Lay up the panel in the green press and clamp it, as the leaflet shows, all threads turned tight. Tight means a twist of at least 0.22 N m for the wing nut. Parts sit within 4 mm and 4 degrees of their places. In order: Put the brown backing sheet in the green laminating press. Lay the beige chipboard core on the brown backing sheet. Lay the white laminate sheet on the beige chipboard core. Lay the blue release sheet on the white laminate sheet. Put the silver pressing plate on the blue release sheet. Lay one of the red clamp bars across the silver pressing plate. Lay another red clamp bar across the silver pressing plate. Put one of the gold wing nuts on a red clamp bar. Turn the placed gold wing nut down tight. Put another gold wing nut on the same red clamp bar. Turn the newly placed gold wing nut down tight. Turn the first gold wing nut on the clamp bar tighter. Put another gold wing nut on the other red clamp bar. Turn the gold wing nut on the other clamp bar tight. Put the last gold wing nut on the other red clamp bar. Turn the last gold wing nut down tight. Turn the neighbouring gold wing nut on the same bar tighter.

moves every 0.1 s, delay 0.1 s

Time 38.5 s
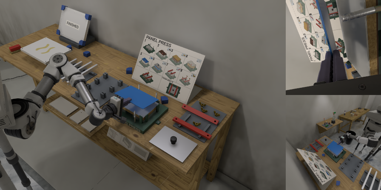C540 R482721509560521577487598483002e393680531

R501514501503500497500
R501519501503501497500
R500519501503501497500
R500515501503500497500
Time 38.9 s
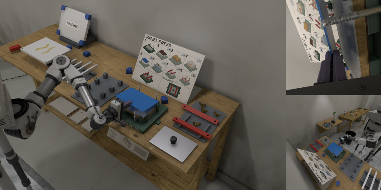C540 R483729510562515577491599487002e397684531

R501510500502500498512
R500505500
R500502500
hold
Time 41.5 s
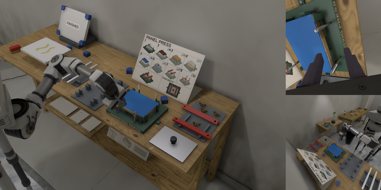C540 R471718483521594525436533430052e396681530

R478507440488506512500e523498487
R480507443488506511500
R481506449489504510500
R486504463492503508500
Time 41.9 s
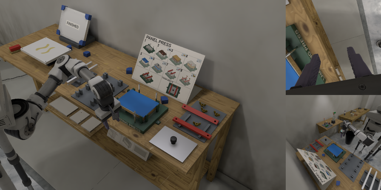C540 R462721458506600507427509432052e406681524

R492503478495502505500
R496502490497501502500
hold
hold
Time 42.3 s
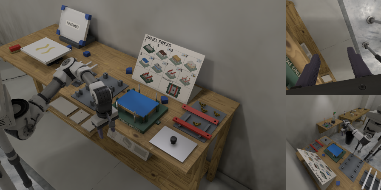C540 R458722449500600500425500434052e409682523

hold
B501499501
B506495502
B514488505
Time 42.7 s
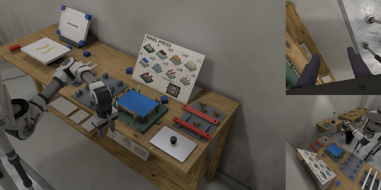C540 R459722450500600500425500434052e410682523

B522481508
B529476511
B535471513
B539467514
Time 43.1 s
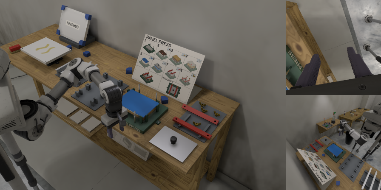C540 R476722451500600500427500431052e422682523

B543464516
B546462517
B547461517
B547460517
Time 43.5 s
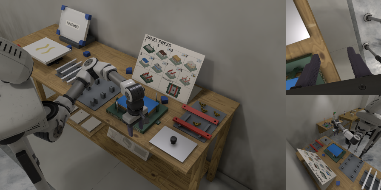C540 R498722454500600500431500428052e442682523

B547461517
B545463517
B542465516
B537469514
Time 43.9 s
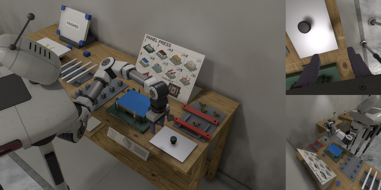C540 R521722458500600500434500425052e463682524

B532473512
B526478509
B519484507
B511490505
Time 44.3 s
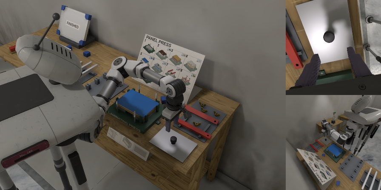C540 R535722461500600500437500423052e475682525

B504496502
hold
hold
hold
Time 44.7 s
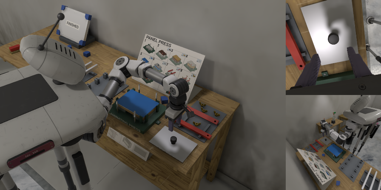C540 R536722461500600500437500422052e476682525

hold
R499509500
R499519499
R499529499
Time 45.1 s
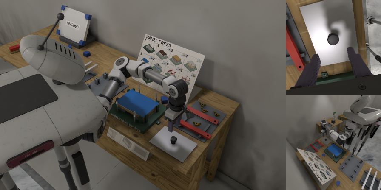C540 R536726461500600500437500422052e476684526

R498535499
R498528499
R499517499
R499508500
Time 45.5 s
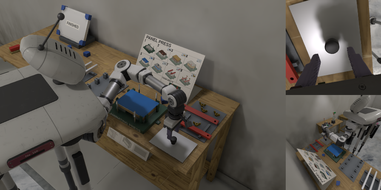C540 R536738461500600500437500422052e476689528

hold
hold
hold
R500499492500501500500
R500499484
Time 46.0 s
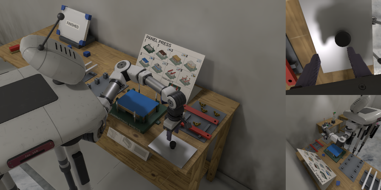C540 R535738461500600500437500422052e476689527

R500499482500501500500
R500500485500501501500
R500500492
hold
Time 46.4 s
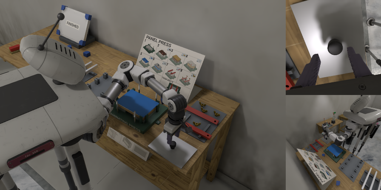C540 R536738453499600500436500424052e481688525

hold
hold
hold
R500506500500500499500
R499512500499500499500
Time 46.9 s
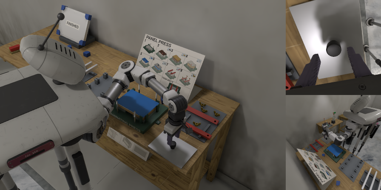C540 R536739453500600500436500423052e481689525

R499516500
R500516500
R500514499
R500511500
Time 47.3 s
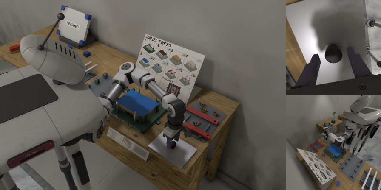C540 R535746453500600499436500423052e481692526

R500507500
hold
hold
R500500500500500500470
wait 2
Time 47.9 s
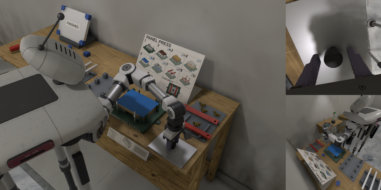C540 R535747453500600499436500423052e481693526

hold
hold
hold
hold
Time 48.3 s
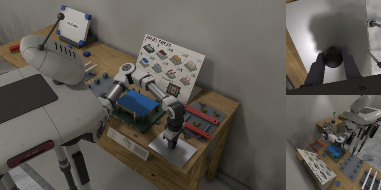C540 R535747453500600499436499423032e481693526

hold
R500489500
R500476501
R499463503
R495453507
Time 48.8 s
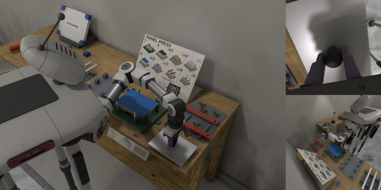C540 R535739454500600499436499424032e480689525

R489449517e480484505
R482450528
R476458539500499500500
R471468546e446491514
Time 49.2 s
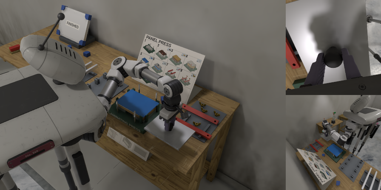C540 R526717468500600499436499423032e467683529

R468483550e437495514
R465494552e432497510
R465500554500499500500e431500505
R465501554e430498498
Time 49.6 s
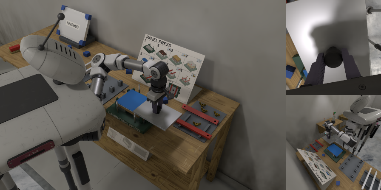C540 R513715487500600499436500423032e439682533

R465501553e436503495
R465500553501499500500e440500489
R467500550e447499486
R471500544500499500500e456493483
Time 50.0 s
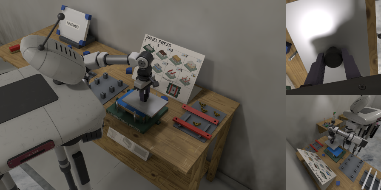C540 R498716510501600500437500423032e413683529

R479500532e470495487
R487499520e483499493
R494499509
R498498503
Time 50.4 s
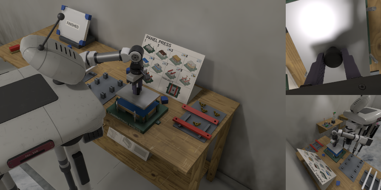C540 R491717520501600499437500422032e404682525

hold
hold
R499505499501499500500
R498512498
R499516498501500501500
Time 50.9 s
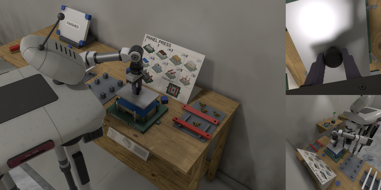C540 R491719520500600500438500422032e403683525

R500517499
R500514500500500500500
R499510499
R499507499
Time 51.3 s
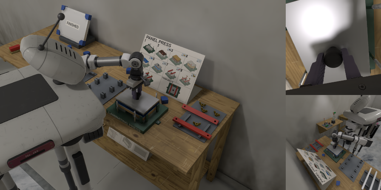C540 R491727519500600501438500422032e403686526

R500505500
R500503500
R500504500500500500521
hold
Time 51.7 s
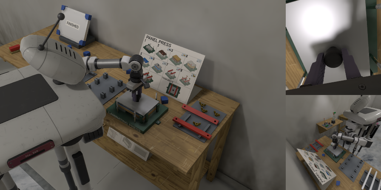C540 R491730519500600501438500422032e402688526

hold
hold
hold
hold
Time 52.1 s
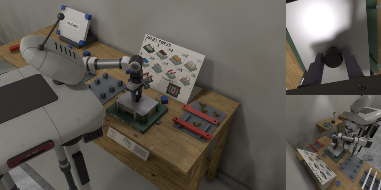C540 R491730519500600501438500422053e402688526

hold
hold
R500488500500500500490
R503476498
R517475490
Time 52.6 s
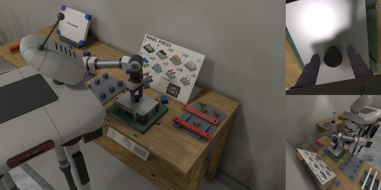C540 R491727519500600501438501422053e403685526

R534480482499500500500
R549488475
R557496471
R559500469
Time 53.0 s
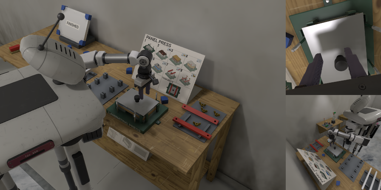C540 R511719509499600500438499422043e425677530

R560501468e568494503
R560501468e571503500
R561502469e569502493
R559504469e564500487
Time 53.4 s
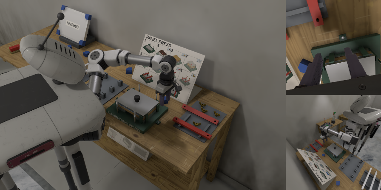C540 R534719497499600499438499422043e455675529

R556509471501499499500
R546523476
R535535482
R522532489
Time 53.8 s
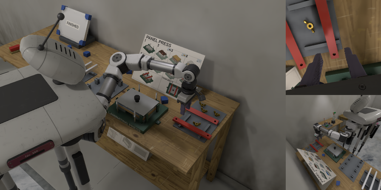C540 R556726485499600500438500421043e477678523

R512522494
R505511498
R501504500500501500500
hold
